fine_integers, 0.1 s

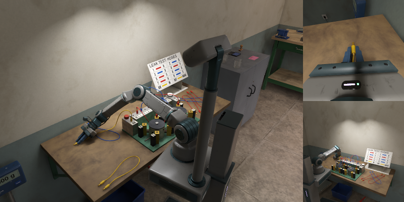R 743 180 16, 27 79 -55, 95 -32 1, 13. Base. Camera -320 988 1094, 45 -73 -52, -85 -53 1
74335,17972,1591,-19195,-13943,-10408,1253,0,0,0

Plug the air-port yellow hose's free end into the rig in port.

74326,17985,1581,-19191,-13947,-10409,49,-9,-6,0
